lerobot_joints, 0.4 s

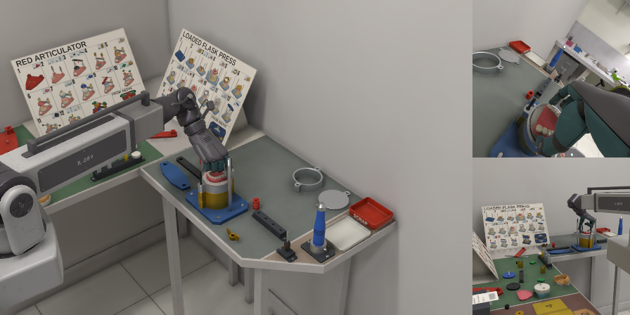R joints -16 86 91 -38 -87 105, 648 54 956, 12 1 -99, 11 -99 0, 37, tips 13 6 122, 20 84 123, 7 33 70, -8 29 64, -17 31 56. Torso joints 695. Base. Camera -122 -1188 2029, 45 68 -57, 83 -56 -1
{"j1.pos": -16.3, "j2.pos": 85.7, "j3.pos": 91.3, "j4.pos": -37.8, "j5.pos": -87.0, "j6.pos": 104.8, "grip.pos": 40, "thumb_x.pos": 12.8, "thumb_y.pos": 6.2, "thumb_z.pos": 121.7, "index_x.pos": 20.3, "index_y.pos": 84.4, "index_z.pos": 122.6, "middle_x.pos": 7.0, "middle_y.pos": 32.7, "middle_z.pos": 69.8, "ring_x.pos": -8.1, "ring_y.pos": 28.7, "ring_z.pos": 64.1, "little_x.pos": -17.0, "little_y.pos": 30.8, "little_z.pos": 56.3, "t1.pos": 694.9, "forward.pos": 0.0, "left.pos": 0.0, "turn_left.pos": 0.0}

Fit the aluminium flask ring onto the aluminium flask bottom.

{"j1.pos": -15.6, "j2.pos": 90.0, "j3.pos": 96.0, "j4.pos": -37.4, "j5.pos": -88.9, "j6.pos": 99.9, "grip.pos": 49, "thumb_x.pos": 15.2, "thumb_y.pos": 1.9, "thumb_z.pos": 121.7, "index_x.pos": 15.3, "index_y.pos": 92.8, "index_z.pos": 121.7, "middle_x.pos": 6.0, "middle_y.pos": 35.7, "middle_z.pos": 82.8, "ring_x.pos": -8.1, "ring_y.pos": 30.7, "ring_z.pos": 74.1, "little_x.pos": -17.0, "little_y.pos": 31.8, "little_z.pos": 67.3, "t1.pos": 695.0, "forward.pos": 0.1, "left.pos": 0.0, "turn_left.pos": 0.0}
